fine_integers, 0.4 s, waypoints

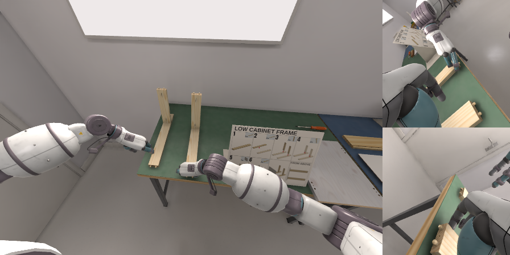R 477 23 821, 40 -4 -91, 8 100 0, 34, tips 21 20 147, 23 94 145, 9 56 79. L 526 271 936, 26 -2 -97, 7 100 0, 49, tips 21 -11 153, 22 -105 155, 8 -54 93. Base. Head 2 46. Camera 125 3 1538, 69 3 -72, 4 -100 0
47664,2263,82058,1123,27236,-295,3437,2124,2020,14710,2283,9410,14469,861,5585,7886,52622,27063,93612,1037,28764,-204,4881,2143,-1058,15310,2156,-10523,15483,842,-5436,9274,0,0,0,365,8016

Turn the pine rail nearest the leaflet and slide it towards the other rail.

42456,2205,82072,621,27119,-158,1908,2174,4110,14299,2569,7552,13968,859,5587,7876,52629,27047,93599,1037,28763,-191,4846,2151,-1085,15311,2155,-10575,15481,844,-5461,9239,-2,5,-1,369,8016
